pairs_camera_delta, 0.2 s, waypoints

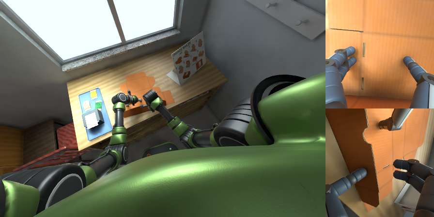R -102 -54 906, -19 -22 96, -23 -94 -26, 48, tips 0 -33 129, 12 32 131, -12 32 131. L -248 -47 949, -13 14 98, 95 -27 16, 97, tips 0 58 146, 12 -56 147, -12 -56 147. Base. Camera 1647, 0 -41 -91

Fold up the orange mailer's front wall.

R: position x=-8 y=-17 z=+26 rotation rx=+0.3 ry=+0.0 rz=+0.1 grip=-4 thumb thumb_x=+0 thumb_y=+3 thumb_z=+0 index index_x=+0 index_y=+0 index_z=-1 middle middle_x=+0 middle_y=+0 middle_z=-1 | L: position x=+0 y=+7 z=+8 rotation rx=-0.8 ry=-0.6 rz=+0.9 grip=-1 thumb thumb_x=+0 thumb_y=-1 thumb_z=+1 index index_x=+0 index_y=+0 index_z=+0 middle middle_x=+0 middle_y=+1 middle_z=+1 | base forward=+0 left=+0 turn_left=+0.0
